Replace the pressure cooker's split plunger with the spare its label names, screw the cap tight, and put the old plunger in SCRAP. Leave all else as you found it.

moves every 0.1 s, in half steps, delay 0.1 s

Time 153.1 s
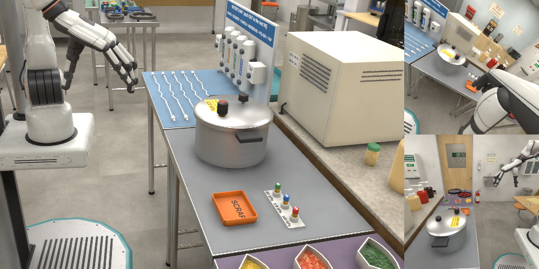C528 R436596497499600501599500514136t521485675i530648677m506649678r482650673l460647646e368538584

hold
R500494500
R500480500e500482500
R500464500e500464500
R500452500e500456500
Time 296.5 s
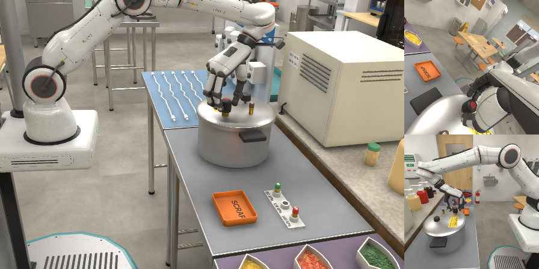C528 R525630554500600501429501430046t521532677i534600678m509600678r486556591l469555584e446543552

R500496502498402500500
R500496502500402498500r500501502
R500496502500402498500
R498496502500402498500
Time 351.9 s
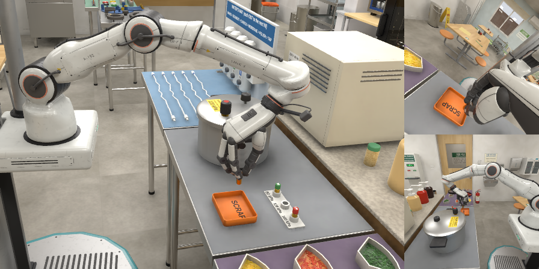C528 R532659487500600500403500477004t522553676i534576678m508581678r486561580l469559572e465568519

R491542469500512498500
R495518485
R497504497
hold
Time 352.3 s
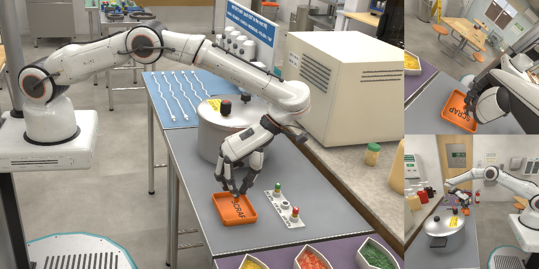C528 R531665482500600500402500482004t522553676i534576678m508581678r486561580l469559572e466571516

hold
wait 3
Rt500511497m500493497
hold
R498496502t500510497i498495498m500494497
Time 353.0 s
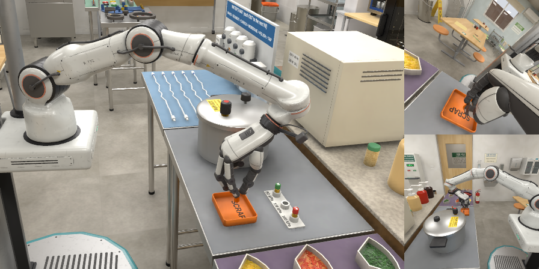C528 R531665483501600500402501482004t522553676i534576678m508581678r486561580l469559572e466571516

Rt500508498i499496499m500495498
R498498500
R498502500
R498514500
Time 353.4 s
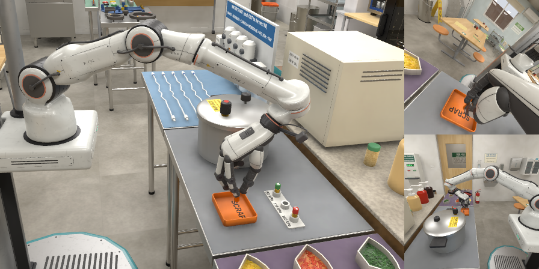C528 R531665483501600500402501482005t521553677i534576678m508582678r486561580l469559572e466571516

R498526500
R498532500
R498530500500500500500
R496522501
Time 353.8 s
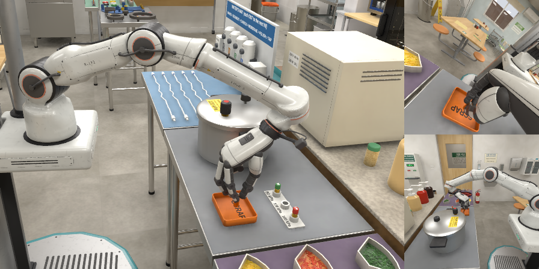C528 R531671483500600500402500482005t521553677i534576678m508582678r486561580l469559572e467574516

R498514500
R498506500
hold
Rt500511496i498495498m500494497
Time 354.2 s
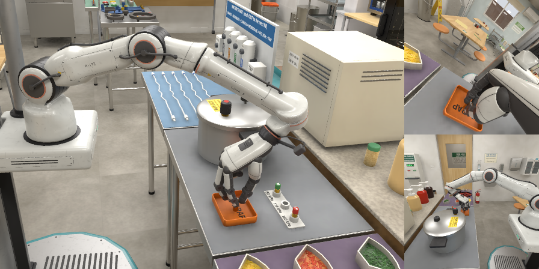C528 R531673483500600500402500482004t521553677i534575678m508581678r486561580l469559572e468574516

Rt500512496
Rt500509497i499496498m500495498
Rt500503500i500499500m500498500
Rt500499500i500501500m500501500
Rt500499500i500502500m500502500
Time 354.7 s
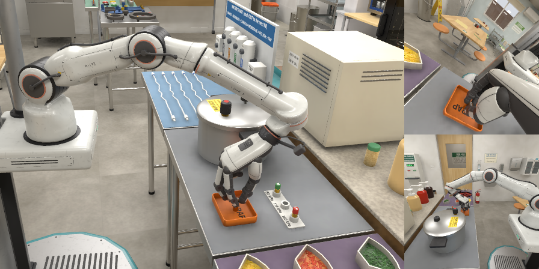C528 R531673483500600500402500482006t521552677i534576678m508582678r486561580l469559572e468575516

Rt500498500i500503500m500502500
Rt500498500i500503500m500502500
Rt501495500i500507500m500506500r500499502l500499502
Rt501490500i500514500m500512500r500500505l501497504
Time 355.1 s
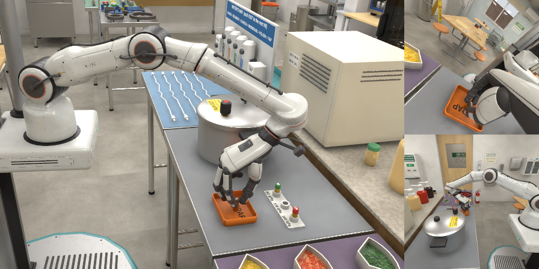C528 R531674483500600500402500482013t521548677i534580678m508585677r486561580l469559573e468575515

Rt500486500i500516500m500515501r500497508l501498507
Rt500484499i500518500m500516500r500499504l501499505
Rt500484500i500518500m500516500r500496506l500499503
Rt500488500i500513500r500497505l500500502
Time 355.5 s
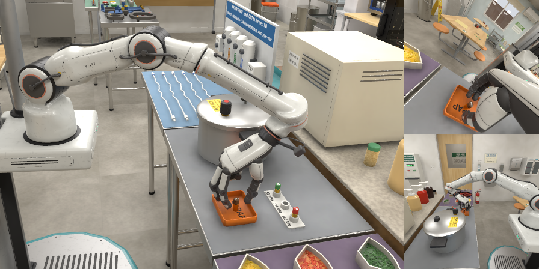C528 R531674483500600500402500482052t521530677i534602678m509606678r486558588l469556579e468575515

Rm500505500l500500502
Rm501500500r500500503l501500502
Rm500499500r500501502l501500502
Rm500499500r500501502l501500503
hold
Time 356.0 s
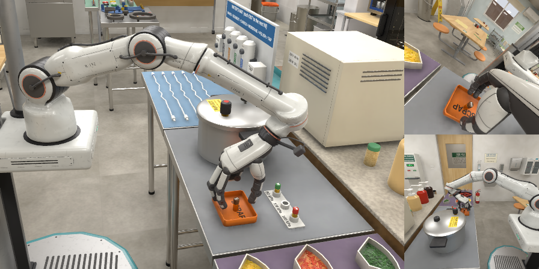C528 R531674483500600500402500482065t521523677i534609678m509610678r486557594l470556583e468575516

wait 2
R498496500
R498494500
R498482500
R498466500
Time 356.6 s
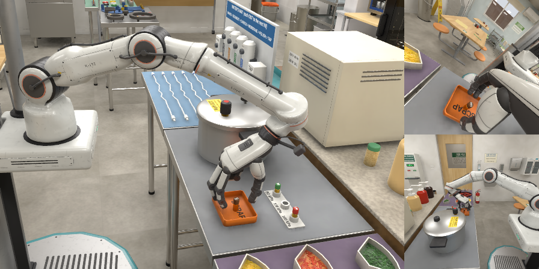C528 R531672483500600500402500482065t521523677i534609678m509610678r486557594l470556584e467574516

R496446501
R492432502
R481424506
R468420511
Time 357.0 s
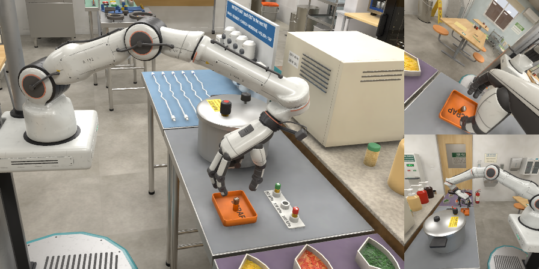C528 R530661483501600500402501482065t521523677i534609678m509610678r486557594l470556584e465569516

R458422513
R454430514
R460448513
R471462510
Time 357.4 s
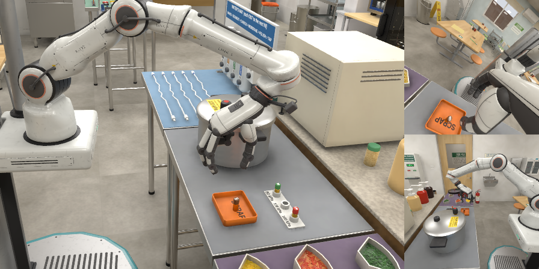C528 R522645486502600500402502482065t521523677i534609678m509610678r486557594l470556584e456554518

R485482505
hold
R496500501
hold
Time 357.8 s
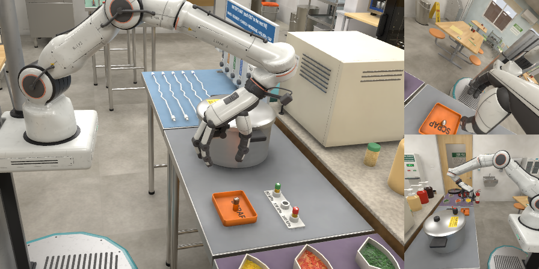C528 R519641486500600500402500482065t521523677i534609678m509610678r486557594l470556584e453550519

hold
hold
hold
hold
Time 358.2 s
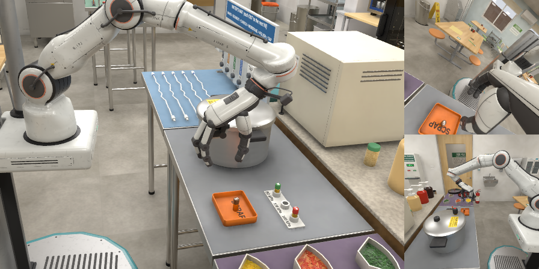C528 R519641487500600500402500482065t521523677i534609678m509610678r486557594l470556584e453550519

hold
hold
hold
hold
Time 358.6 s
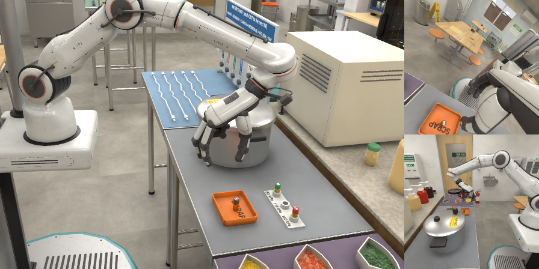C528 R519641487500600500402500482065t521523677i534609678m509610678r486557594l470556584e453550519

done
